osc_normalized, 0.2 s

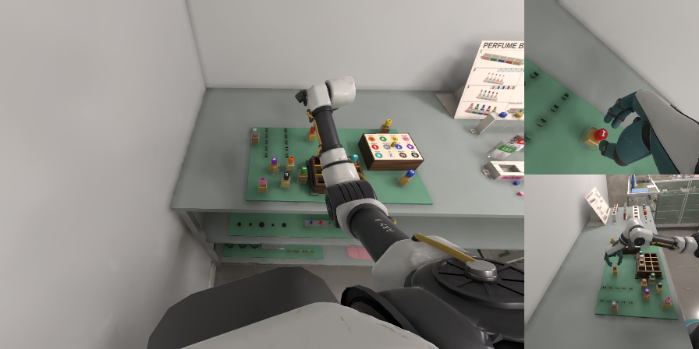R 625 -389 101, -1 0 -100, 96 -27 -1, 27, tips 15 26 124, 24 68 126, 6 68 126, -10 41 66, -21 39 59. Base. Camera 68 -25 642, 57 -16 -81, -28 -96 0

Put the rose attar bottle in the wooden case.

[0.004, -0.002, -0.038, -0.014, -0.007, -0.003, 0.45, 0.000, 0.000, 0.000, 0.000, 0.000, 0.000, 0.000, 0.000, 0.000, 0.000, 0.000, 0.000, 0.000, 0.000, 0.000, 0.000, 0.000, 0.000]
